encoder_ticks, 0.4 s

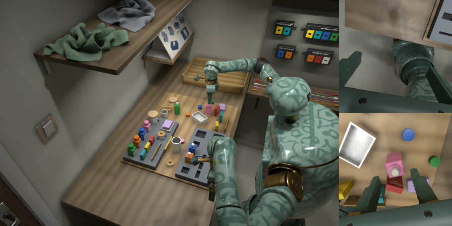R joints 108 64 -90 103 -126 117 -17, 499 -357 126, -1 -1 -100, 28 -96 0, 50. L joints 145 70 -101 139 164 -121 112, 318 266 230, 0 0 -100, 0 -100 0, 110. Torso joints 237. Base. Camera 267 797 1058, 29 -68 -67, -93 -37 -3
3274,2780,1026,3215,617,3379,1853,50,3697,2840,904,3632,3911,666,3326,110,237,0,0,2048

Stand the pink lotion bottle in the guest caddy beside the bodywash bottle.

3230,2785,1029,3227,613,3328,1886,50,3697,2840,904,3632,3911,666,3326,110,237,0,0,2048
